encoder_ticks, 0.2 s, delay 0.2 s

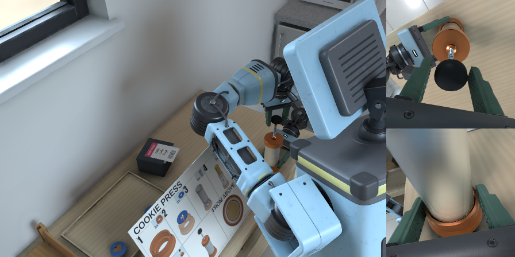R joints 67 25 -63 75 -61 71 -88, 448 -8 27, -36 84 -39, 92 40 1, 64. L joints 126 12 -95 93 -75 87 69, 447 -5 234, 1 0 -100, 19 98 0, 48. Torso joints 459. Base. Camera -350 642 1130, 68 -28 -68, -43 -90 -5
2810,2337,1330,2905,1355,2851,1052,64,3480,2188,968,3112,1194,3042,2836,48,459,0,0,2048

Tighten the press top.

2810,2337,1330,2905,1355,2851,1053,54,3481,2188,968,3112,1195,3043,2842,8,459,0,0,2048
